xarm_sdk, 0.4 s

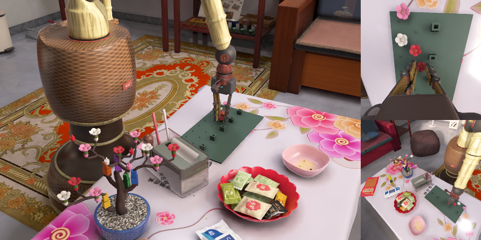R 546 184 41, -1 0 -100, 100 1 -1, 26. Base. Camera 1082 -1112 855, -42 75 -51, 87 49 -1
arm.set_servo_cartesian([546.1, 183.8, 40.8, -179.4, -0.3, 90.5])
arm.set_gripper_position(170)
base.move(0.0, 0.0, 0.0)

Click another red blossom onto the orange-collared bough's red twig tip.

arm.set_servo_cartesian([541.2, 161.3, 106.0, -179.4, -0.3, 90.5])
arm.set_gripper_position(144)
base.move(-0.1, 0.1, 0.0)
